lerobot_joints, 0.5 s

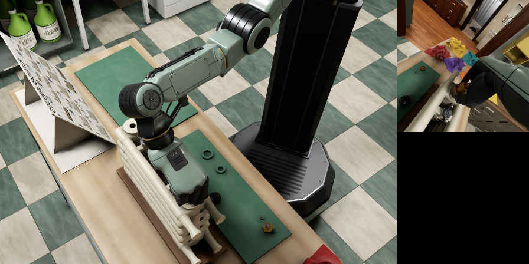R joints 20 59 41 37 -94 -77, 790 -125 268, 0 0 -100, 47 88 0, 15, tips 20 31 149, 20 77 150, 9 54 76, -13 52 67. Torso joints 792. Base. Camera 1227 77 1126, -56 -23 -79, -38 93 0
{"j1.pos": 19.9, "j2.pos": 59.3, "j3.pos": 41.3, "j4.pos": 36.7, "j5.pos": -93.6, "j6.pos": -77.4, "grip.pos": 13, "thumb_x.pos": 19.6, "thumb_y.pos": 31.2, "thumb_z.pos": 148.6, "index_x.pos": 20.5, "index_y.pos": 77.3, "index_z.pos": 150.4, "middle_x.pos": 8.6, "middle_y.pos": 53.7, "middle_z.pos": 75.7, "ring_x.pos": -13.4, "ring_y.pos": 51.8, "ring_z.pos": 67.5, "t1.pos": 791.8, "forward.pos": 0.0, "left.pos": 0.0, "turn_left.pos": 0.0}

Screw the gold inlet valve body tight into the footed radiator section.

{"j1.pos": 19.7, "j2.pos": 54.6, "j3.pos": 50.0, "j4.pos": 34.9, "j5.pos": -91.7, "j6.pos": -67.4, "grip.pos": 0, "thumb_x.pos": 21.6, "thumb_y.pos": 51.0, "thumb_z.pos": 143.5, "index_x.pos": 23.5, "index_y.pos": 58.4, "index_z.pos": 144.8, "middle_x.pos": 8.6, "middle_y.pos": 53.7, "middle_z.pos": 75.6, "ring_x.pos": -13.4, "ring_y.pos": 51.9, "ring_z.pos": 67.5, "t1.pos": 791.8, "forward.pos": 0.1, "left.pos": 0.0, "turn_left.pos": 0.0}
